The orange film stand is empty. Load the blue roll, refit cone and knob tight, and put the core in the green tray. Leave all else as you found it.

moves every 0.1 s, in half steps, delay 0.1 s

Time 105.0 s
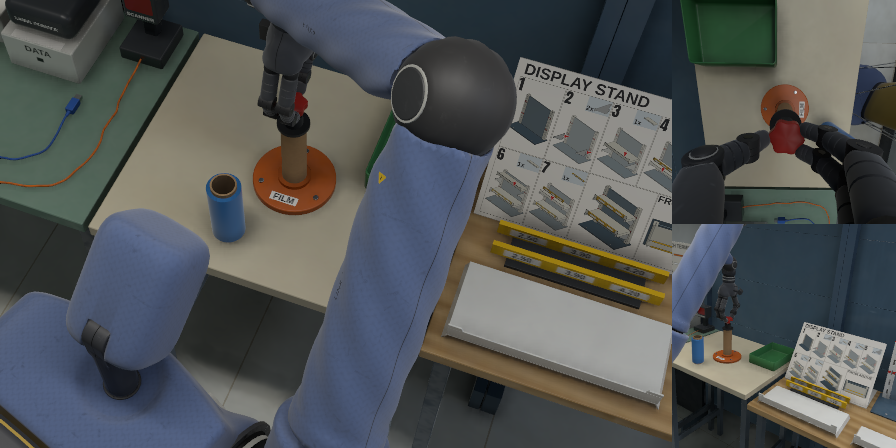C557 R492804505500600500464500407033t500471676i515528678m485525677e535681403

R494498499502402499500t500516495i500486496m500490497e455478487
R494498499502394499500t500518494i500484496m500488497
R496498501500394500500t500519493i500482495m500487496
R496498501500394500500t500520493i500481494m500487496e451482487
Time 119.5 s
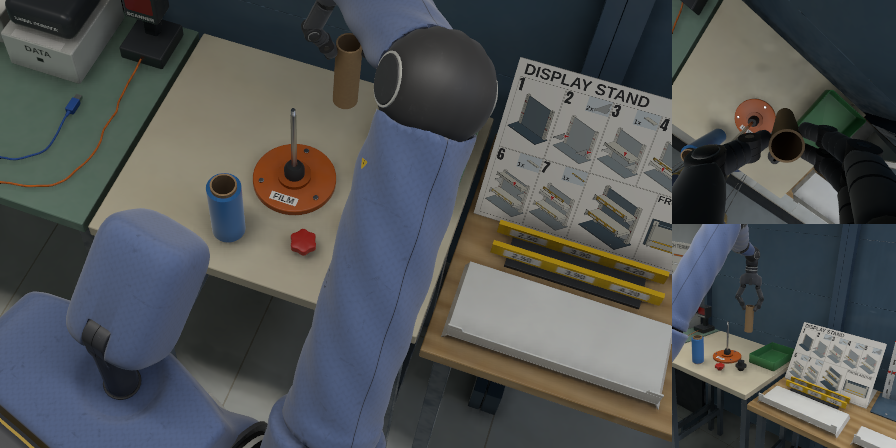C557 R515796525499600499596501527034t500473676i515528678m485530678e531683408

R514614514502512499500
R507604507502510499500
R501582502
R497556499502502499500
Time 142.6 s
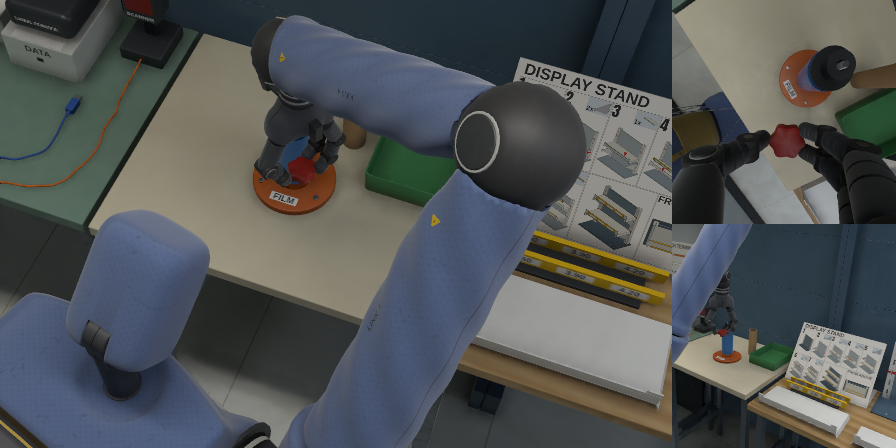C557 R496809479500600501578500562034t500471676i515527677m485529678e548677386

R486428598499490498500
R484464599500494500500
R486496588500496500500
R492518553502496499500
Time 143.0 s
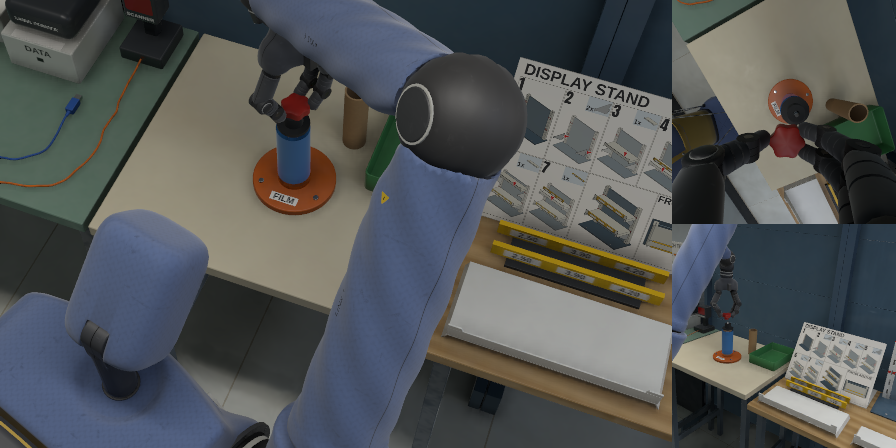C557 R493797499500600500575500567034t500471676i515527678m485529678e535675393

R494526521
R497518502
Rt500508498i500494499m500491498
hold
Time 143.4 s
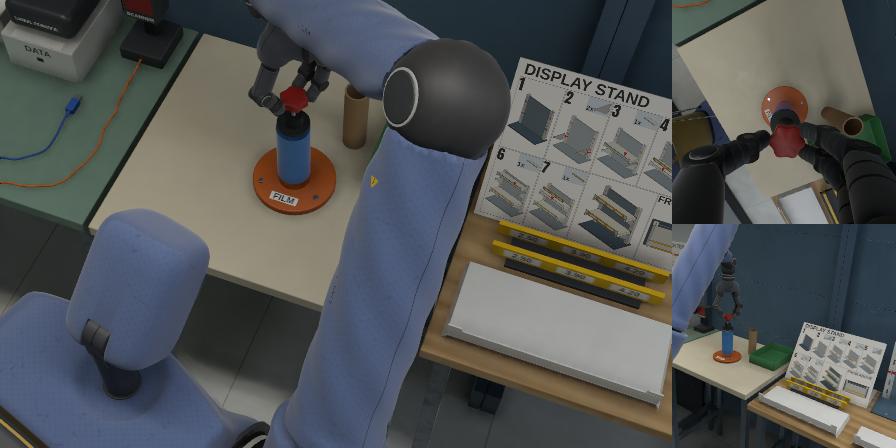C557 R492802504500600500574500568034t500471676i515527678m485529678e533678400

hold
R496500501i500494498
R494502502
R494504502
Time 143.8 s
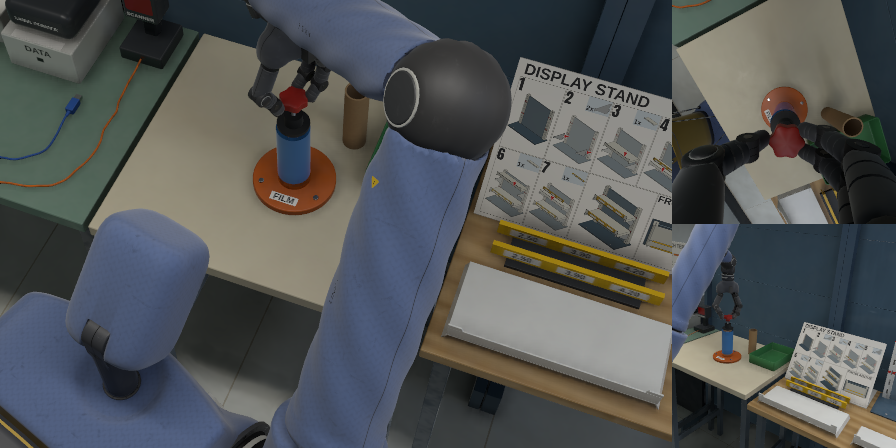C557 R492802504500600501574500568035t500471676i515527678m485529678e533679400

R496506501
R496506498
R499506498
R499510498t500511497i500493498
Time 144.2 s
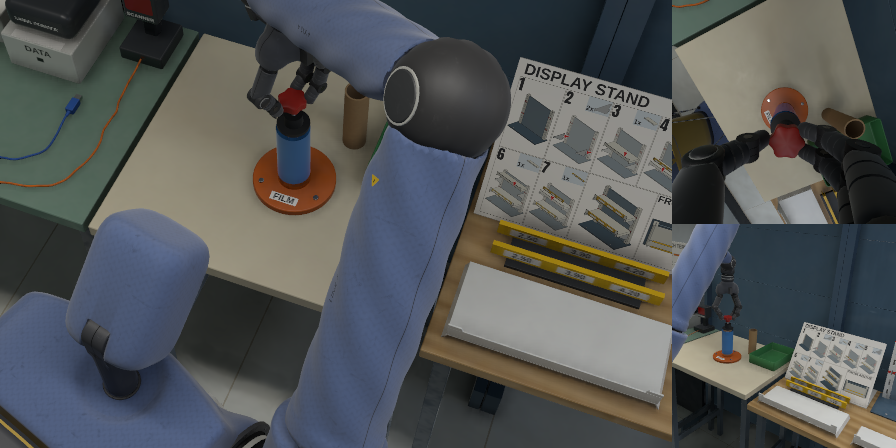C557 R492803504500600501574499568035t500471676i515527678m485529678e533679401

R497498499t500512496m500490497
Rt500513496i500492498m500489497
hold
hold
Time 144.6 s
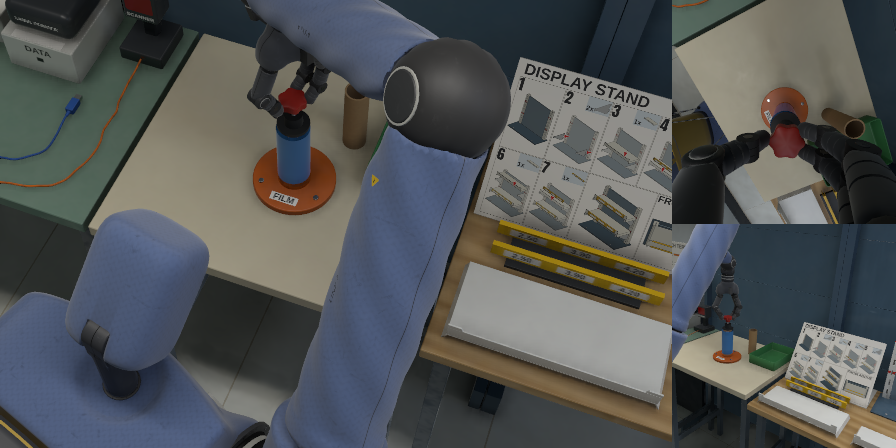C557 R492803504500600501574499568034t500471676i515527677m485529678e533679401

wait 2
Rt500509498i500495499m500492498
R497500499
R497502499
R497502499
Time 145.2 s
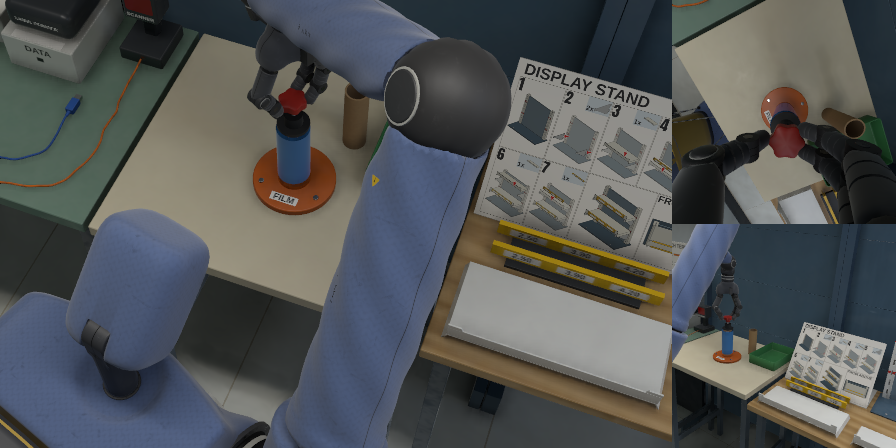C557 R492803504500600501574500568035t500471676i515527678m485529678e533679401

R497502499
R497502499
R497502499
R497502499
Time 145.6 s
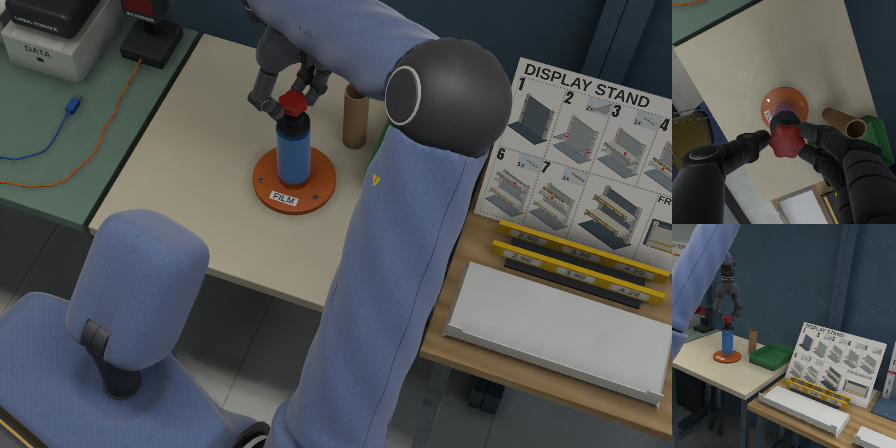C557 R492804504500600501574500568035t500471676i515527678m485529678e533679401

R496502501
R496504501
Rt500510497i500493498m500490497
Rt500512496i500492498m500489497
Rt500513496i500491498m500488497
R497502499
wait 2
R497504499
R497502499
R497500499
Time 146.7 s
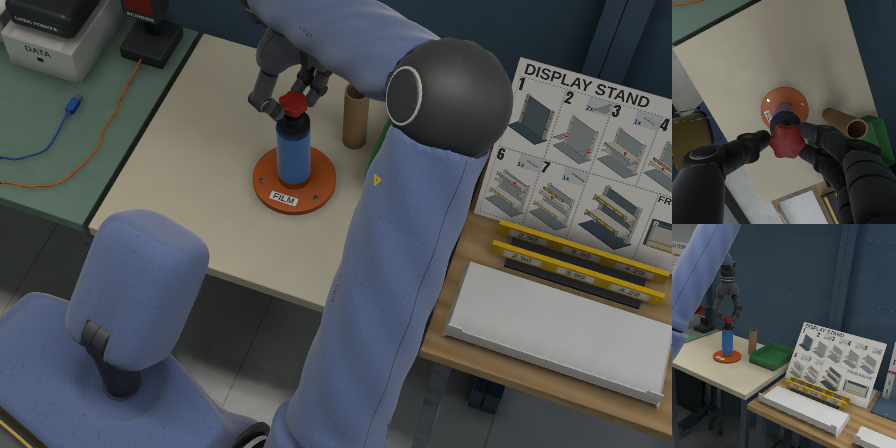C557 R492805504500600501574500567034t500472676i515527678m485529678e534679401

hold
R497498499
R494496499
R496498501t500510497i500493498m500489497
R496500501t500508498i500494499m500491498
R496502501t500509497i500493498m500490497
R496504501t500511497i500492498m500489497
R497504499t500512496i500491497m500487496
R497504499
Rm500488497
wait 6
R497502499
R497500502
R497500499
hold
